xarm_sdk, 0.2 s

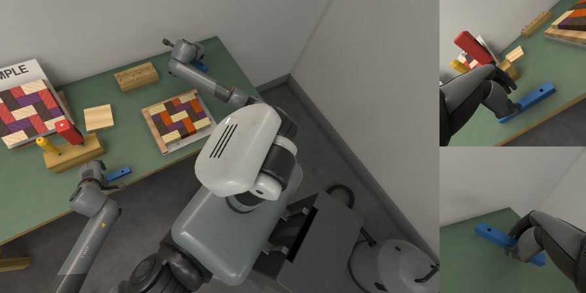R 569 -495 96, 21 -10 -97, -1 -99 10, 19, tips 17 29 123, 25 65 124, 6 64 124, -13 41 59. L 489 134 66, 11 -6 -99, -89 44 -13, 33, tips 17 -22 123, 26 -71 125, 6 -71 124, -13 -40 67. Base. Camera 73 124 905, 16 -38 -91, -81 -58 10
right.set_servo_cartesian([569.4, -495.2, 96.0, 174.1, -12.3, 0.7])
right.set_gripper_position(169)
right.move_thumb(16.9, 28.9, 123.0)
right.move_index(25.1, 64.9, 124.5)
right.move_middle(5.6, 64.0, 124.3)
right.move_ring(-13.3, 40.6, 58.9)
left.set_servo_cartesian([489.2, 134.1, 65.7, -172.7, -0.4, -116.3])
left.set_gripper_position(294)
left.move_thumb(16.8, -21.6, 123.3)
left.move_index(25.7, -71.2, 124.5)
left.move_middle(5.6, -71.5, 124.1)
left.move_ring(-13.1, -40.3, 67.0)
base.move(0.0, 0.0, 0.0)

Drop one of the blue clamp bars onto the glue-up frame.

right.set_servo_cartesian([559.4, -488.2, 106.7, 175.3, -10.6, 9.5])
right.set_gripper_position(38)
right.move_thumb(17.9, 39.5, 120.3)
right.move_index(25.2, 59.1, 123.1)
right.move_middle(5.6, 57.8, 122.3)
right.move_ring(-13.2, 41.4, 57.4)
left.set_servo_cartesian([488.6, 133.7, 66.2, -172.7, -0.4, -116.3])
left.set_gripper_position(296)
left.move_thumb(16.8, -22.1, 123.3)
left.move_index(26.1, -70.9, 124.3)
left.move_middle(5.6, -70.7, 123.9)
left.move_ring(-13.1, -40.3, 67.1)
base.move(-0.1, 0.0, 0.0)
